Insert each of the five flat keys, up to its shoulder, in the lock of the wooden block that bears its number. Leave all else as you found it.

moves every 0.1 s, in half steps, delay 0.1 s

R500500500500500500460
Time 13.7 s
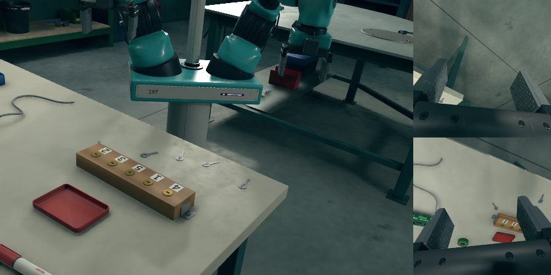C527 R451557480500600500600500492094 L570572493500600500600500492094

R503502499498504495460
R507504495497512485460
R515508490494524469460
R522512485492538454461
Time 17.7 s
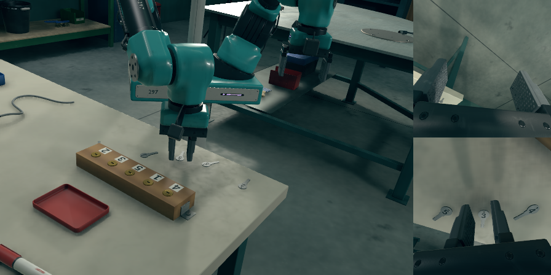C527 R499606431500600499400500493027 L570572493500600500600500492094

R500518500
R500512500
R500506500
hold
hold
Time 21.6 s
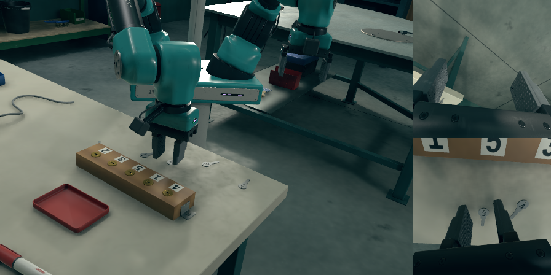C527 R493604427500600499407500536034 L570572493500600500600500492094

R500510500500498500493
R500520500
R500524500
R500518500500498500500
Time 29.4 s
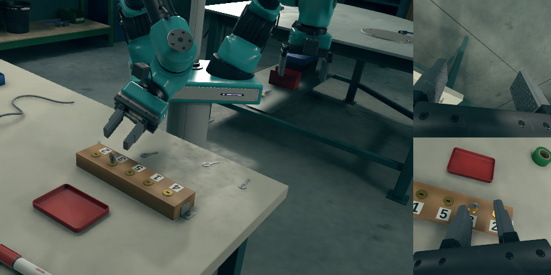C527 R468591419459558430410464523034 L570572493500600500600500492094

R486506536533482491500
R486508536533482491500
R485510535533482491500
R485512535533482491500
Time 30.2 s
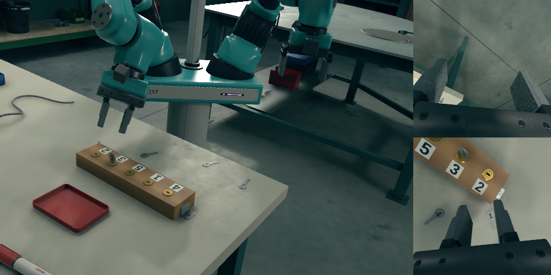C527 R461595434485589458405475481034 L570572493500600500600500492094

R483524525533482491500
R485526519532482493500
R489526512532482493500
R490524506532482493500
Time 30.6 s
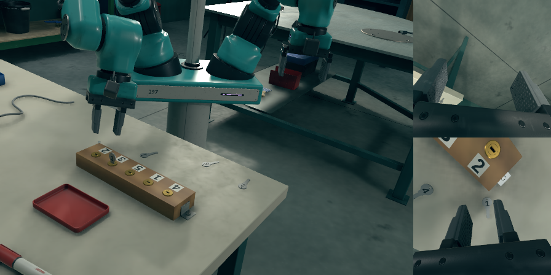C527 R458600439494598479408487463034 L570572493500600500600500492094

R493516501527484492500
R497512498522488494500
R498506499514492496500
hold
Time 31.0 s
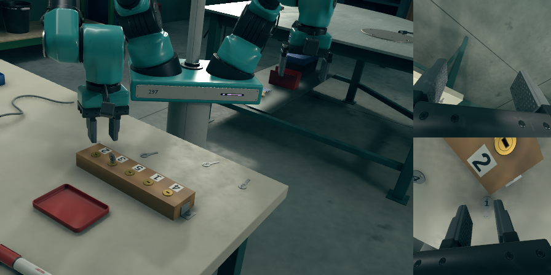C527 R457603439500600498412499452034 L570572493500600500600500492094

hold
hold
R498504496500500500493
R498510492500498500500
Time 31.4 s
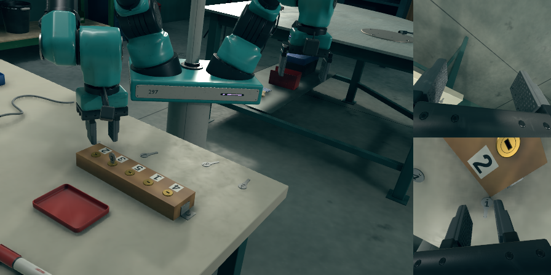C527 R456604439501600499413500451034 L570572493500600500600500492094

R496514491
R495512493500498500500
R495510493
R498508495
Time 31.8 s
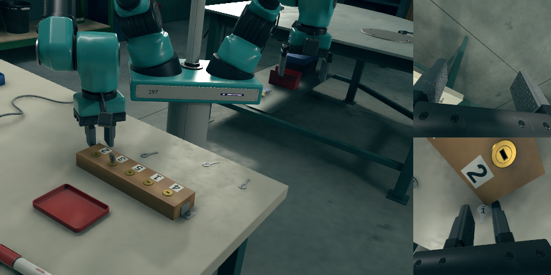C527 R456606437501600499413500450027 L570572493500600500600500492094

R499508497
R500510500
R500510500
R500510500
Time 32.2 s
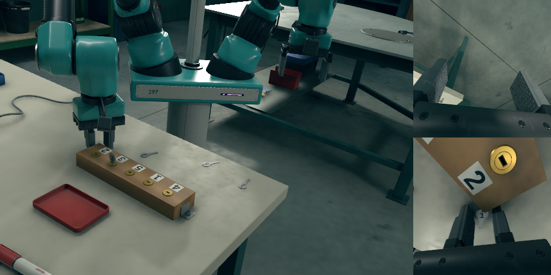C527 R456608437501600499413500450027 L570572493500600500600500492094

hold
hold
R500506500500500500486
hold
hold
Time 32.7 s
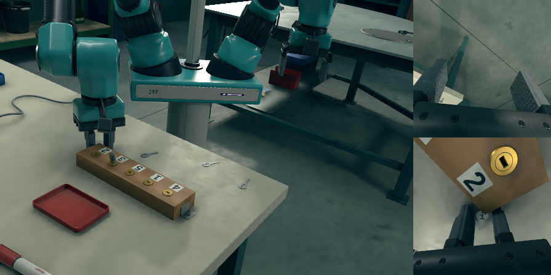C527 R456609437500600499413500450018 L570572493500600500600500492094

hold
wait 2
R500504504
R498500512
R495498518
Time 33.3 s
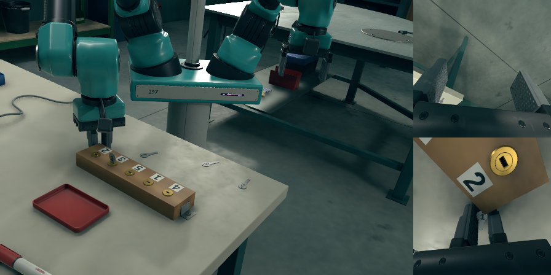C527 R456609438500600499413500450017 L570572493500600500600500492094

R495500518
R497502514500500500510
hold
hold
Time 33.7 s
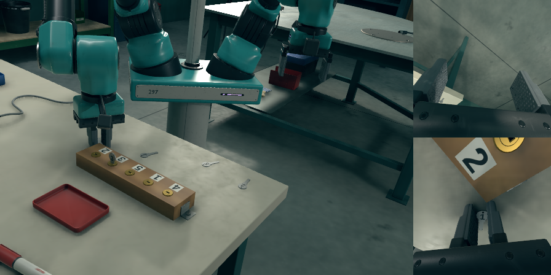C527 R455609441501600499413500450017 L570572493500600500600500492094

hold
R503498495
R509494484
R511494481
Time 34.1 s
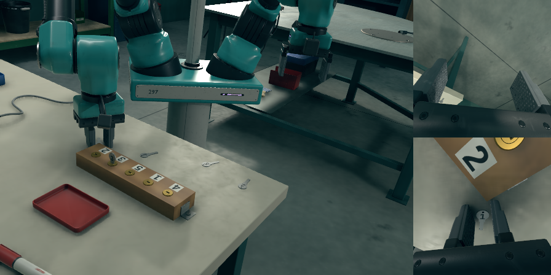C527 R455608440501600499413500450027 L570572493500600500600500492094

R506500490
R501506498
R500508500
R500508500
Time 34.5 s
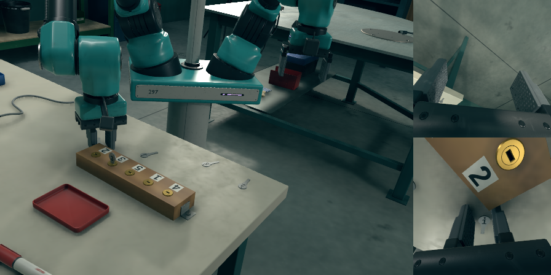C527 R456608438500600499413500450027 L570572493500600500600500492094

hold
hold
R500506500500500500482
hold
hold
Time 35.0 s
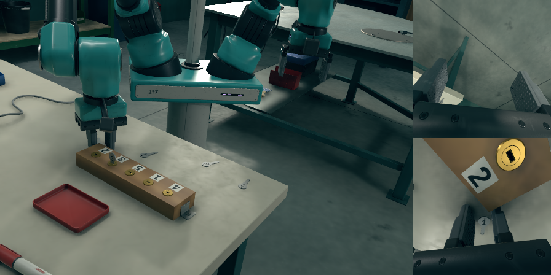C527 R456609438500600500413500450018 L570572493500600500600500492094

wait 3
R500502500
R500498500
R503484499493504501500
R504468498479508504500
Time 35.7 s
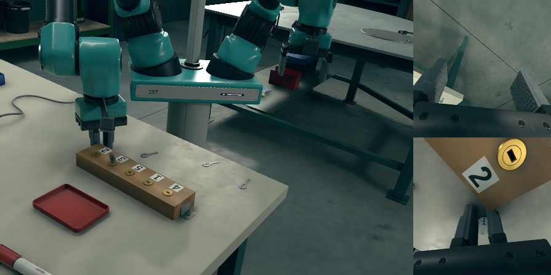C527 R456608438500600499413500451016 L570572493500600500600500492094

R507454495468512505500
R513442489462516506500
R520438481461518508500
R526440471461518508500
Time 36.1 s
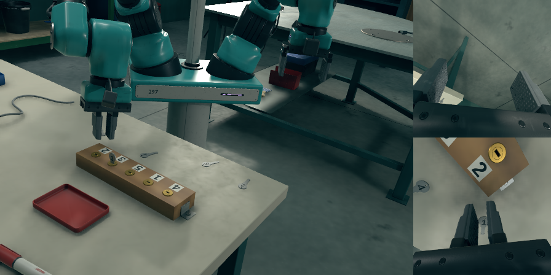C527 R459597436495597475409485462016 L570572493500600500600500492094

R530444464459518507500
R533450459458518509500
R536458453460518510500
R538464450461518508500
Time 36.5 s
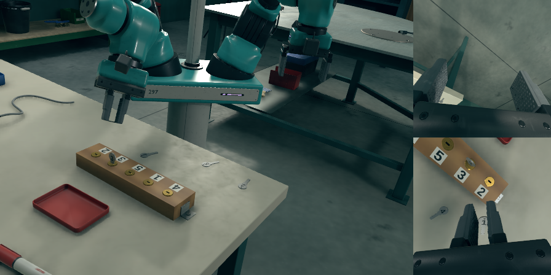C527 R465586428484584448406471482016 L570572493500600500600500492094

R537470447461518508500
R538476446458518509500
R538482446458518509500
R541486443458518509500
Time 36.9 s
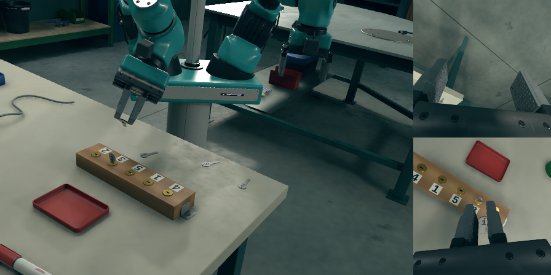C527 R473579416472564428407464504016 L570572493500600500600500492094

R540496445458518509500
R539504447458518509500
R538514450458518509500
R531524458458520509500
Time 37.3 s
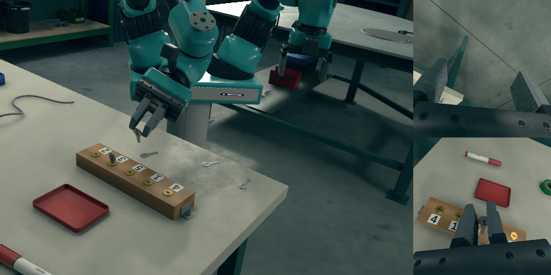C527 R482579404459538417411464527016 L570572493500600500600500492094

R522530469458520509500
R514532483460518510500
R508530493466516508500
R503524499474512506500
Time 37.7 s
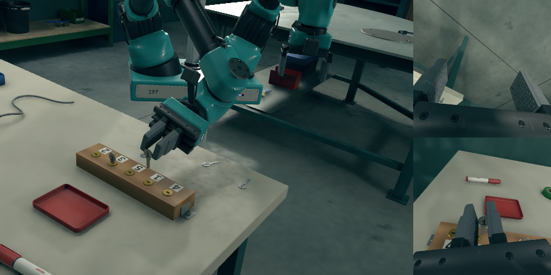C527 R487585398447509416418470549016 L570572493500600500600500492094

R501516503482508504500
R499508502
hold
hold
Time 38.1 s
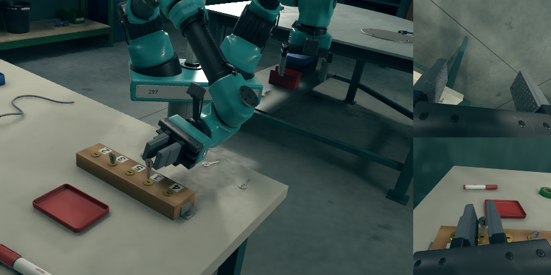C527 R487587398443499418421474556016 L570572493500600500600500492094

hold
R500504500502500501500
R503508499
R501508498
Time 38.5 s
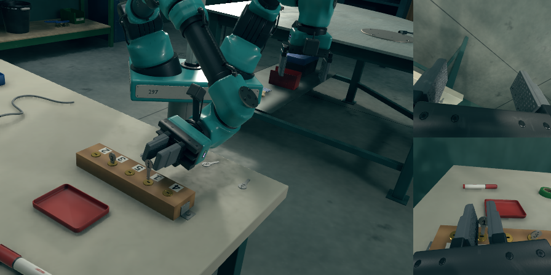C527 R487588398442500418421474556016 L570572493500600500600500492094

R500506500
R499506502
R500506500
R500504500
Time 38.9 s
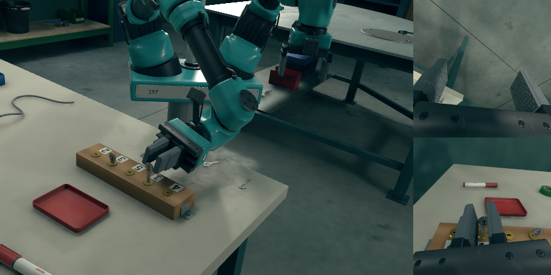C527 R487589398442499418421474556016 L570572493500600500600500492094

hold
R500500500
hold
R500500500503500499500
R498504499507502495500
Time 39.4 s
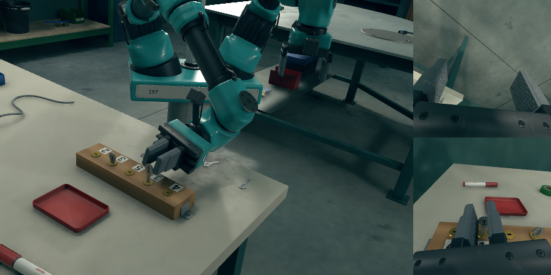C527 R487590398442500418421473555016 L570572493500600500600500492094

R499508497515506490500
R498512496522508485500
R498514496523508483500
R497514498521506484500
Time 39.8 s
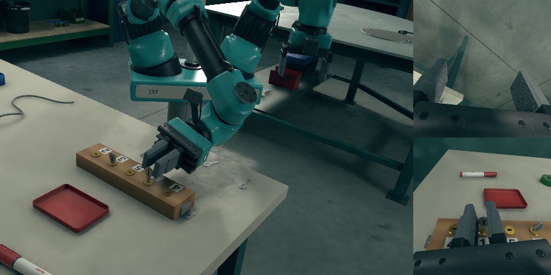C527 R487592397439518423421473556016 L570572493500600500600500492094

R498514499516504488500
R498512499508502493500
R498510499
R498508499
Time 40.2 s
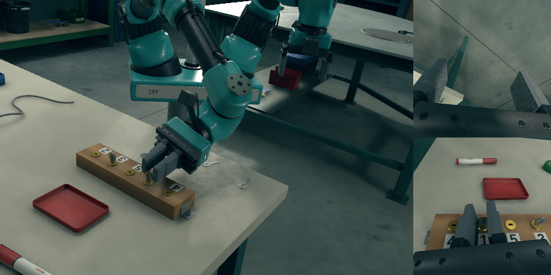C527 R487594397439526425421474556016 L570572493500600500600500492094

hold
hold
R498506499500500500510
R498506499500500500509
hold
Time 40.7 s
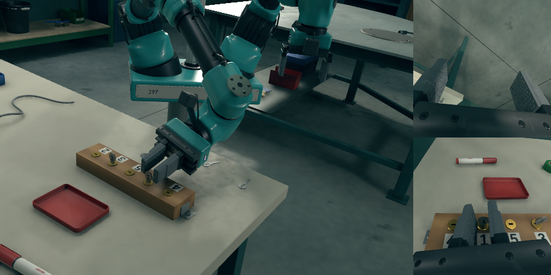C527 R486595397439526425421473556025 L570572493500600500600500492094

hold
R502498501504500498509
R503496502506502494500
R504490505510504487500
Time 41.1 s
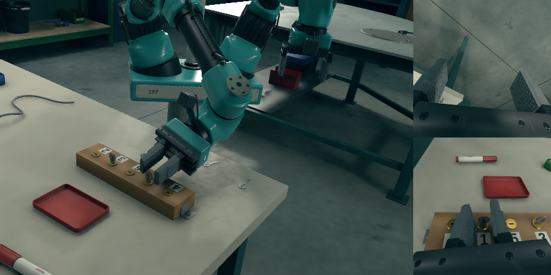C527 R487594398439529426421474555034 L570572493500600500600500492094

R507486511516508479500
R512484519521508475500
R521488528522508473500
R525488533522510473500
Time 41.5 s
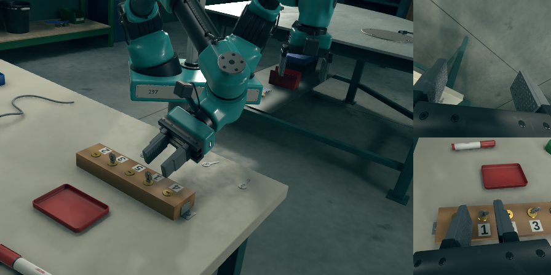C527 R490591402442549436420480557034 L570572493500600500600500492094

R528494536523510472500
R529496537523508472500
R531500538522508473500
R530504540522508473500
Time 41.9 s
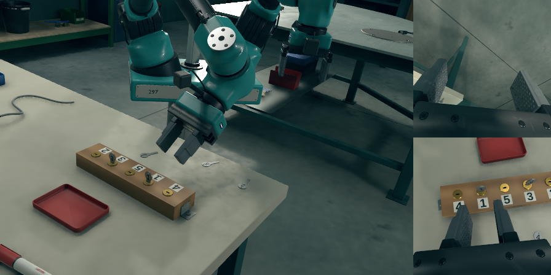C527 R496590410450570449421487560034 L570572493500600500600500492094

R530508540523508472500
R530512540522510473500
R530514540522510473500
R530518540523508472500
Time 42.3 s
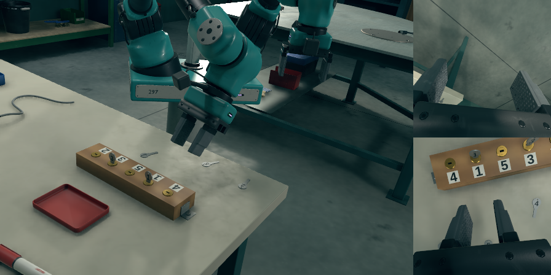C527 R503592419463586465423493563034 L570572493500600500600500492094

R528522539523508472500
R526528535525508473500
R523530532524510474500
R517530523522510473500
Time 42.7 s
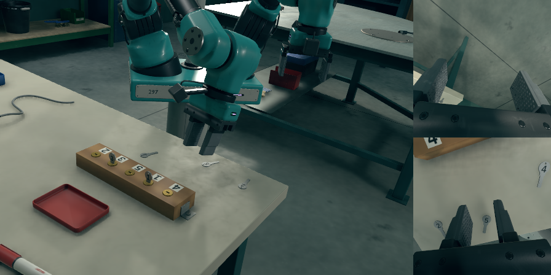C527 R509597426480597483426497567034 L570572493500600500600500492094

R512530516522508473500
R506526510518506476500
R502522505515506481500
R499512502511504488500
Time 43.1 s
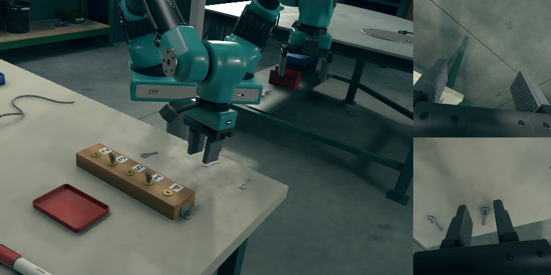C527 R511603429497600497430500571034 L570572493500600500600500492094

R500506500
hold
hold
hold
R499510502500498500493
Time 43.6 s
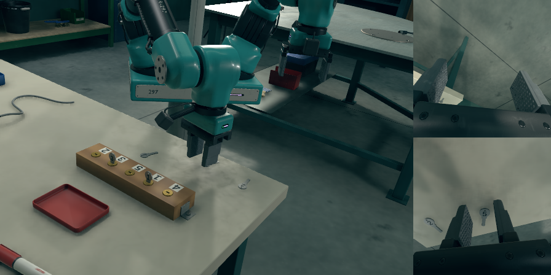C527 R511604429499600500430500572034 L570572493500600500600500492094

R501522503
R501524503500498500500
R500518500
R500514500
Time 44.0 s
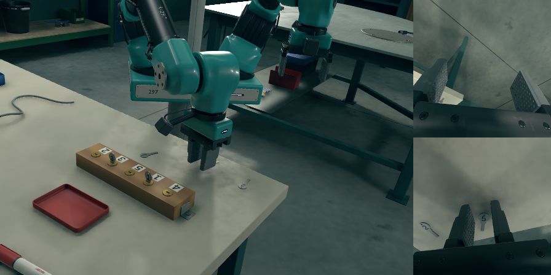C527 R511608429499600500429500571027 L570572493500600500600500492094

R500510500
hold
R500506500
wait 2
R500506500500500500482
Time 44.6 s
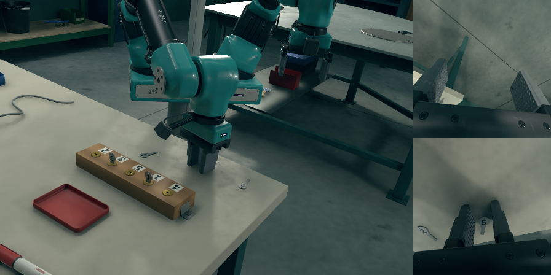C527 R511609429500600500429500571027 L570572493500600500600500492094

hold
hold
hold
hold
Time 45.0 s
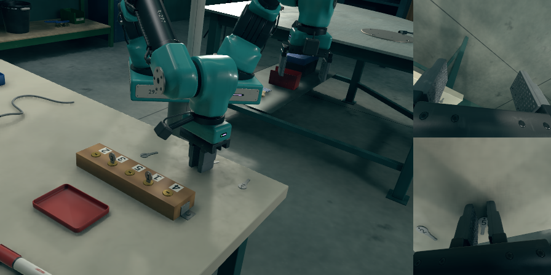C527 R511609429500600500429500571016 L570572493500600500600500492094

hold
R500504500
R500500500
R498490499494498506500
R498476496485496514500
R492464493477494524500
R484460488474492529500
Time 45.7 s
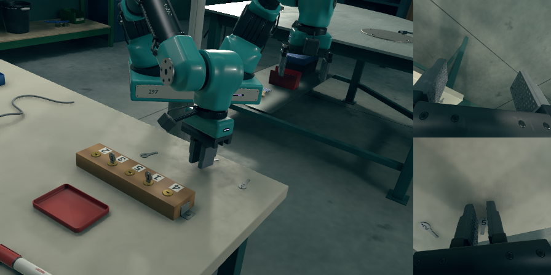C527 R510604428490599490427500568016 L570572493500600500600500492094

R478456483474492529500
R472458477473492531500
R468460475473492531500
R465464476473492531500
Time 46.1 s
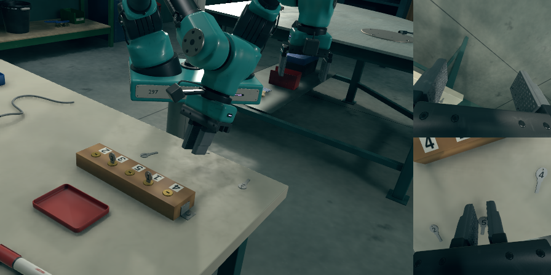C527 R504595424470590469423496564016 L570572493500600500600500492094

R464470475473492531500
R463472472471492532500
R461476471472492530500
R463476472473492531500
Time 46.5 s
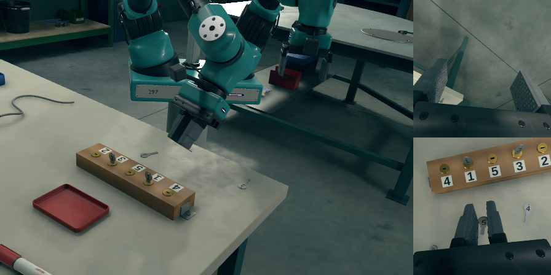C527 R496589418454573449421492560016 L570572493500600500600500492094

R461480471473492531500
R460484473472492530500
R458486472471492532500
R459488470472492533500
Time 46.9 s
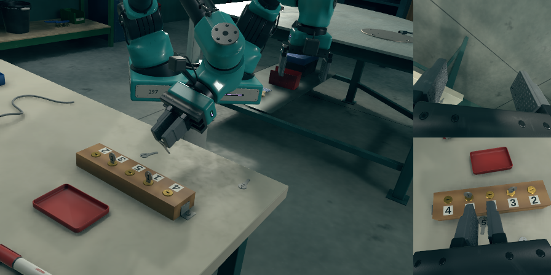C527 R487585412444549433419486558016 L570572493500600500600500492094

R462496474473492531500
R465500476472492530500
R470502481472492530500
R478508485473492531500
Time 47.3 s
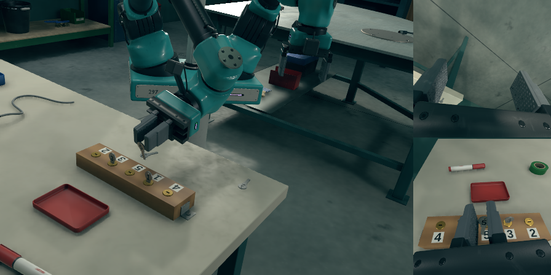C527 R480585406440521422420479556016 L570572493500600500600500492094

R486512492475494527500
R493514496481496521500
R498508499488496514500
R499504502
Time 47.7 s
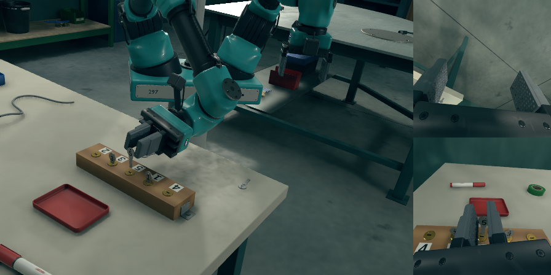C527 R478587405442500418421474556016 L570572493500600500600500492094

hold
hold
hold
R501506498
R499510497503500499500
